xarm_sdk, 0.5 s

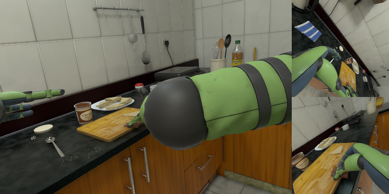R 781 -279 28, 78 27 -57, 33 -95 0, 12, tips 17 20 147, 15 61 144, 6 35 77. L 714 84 234, 21 -96 -19, -90 -26 35, 118, tips 15 27 141, 23 -110 144, 6 -110 144. Camera 181 297 354, 64 -72 -26, -76 -64 -10
right.set_servo_cartesian([781.5, -279.0, 27.9, 179.6, -55.2, 19.4])
right.set_gripper_position(88)
right.move_thumb(16.7, 20.4, 146.7)
right.move_index(15.4, 60.5, 143.8)
right.move_middle(6.3, 34.6, 77.4)
left.set_servo_cartesian([713.8, 83.7, 234.0, 117.9, -66.6, -13.8])
left.set_gripper_position(850)
left.move_thumb(15.1, 27.5, 140.9)
left.move_index(23.2, -110.2, 143.8)
left.move_middle(6.1, -110.3, 143.7)

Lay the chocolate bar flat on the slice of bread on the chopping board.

right.set_servo_cartesian([781.6, -279.2, 34.6, 185.2, -54.4, 11.7])
right.set_gripper_position(99)
right.move_thumb(16.7, 19.4, 146.7)
right.move_index(15.4, 61.6, 143.9)
right.move_middle(6.6, 34.2, 75.7)
left.set_servo_cartesian([713.9, 83.6, 233.9, 118.0, -66.7, -13.9])
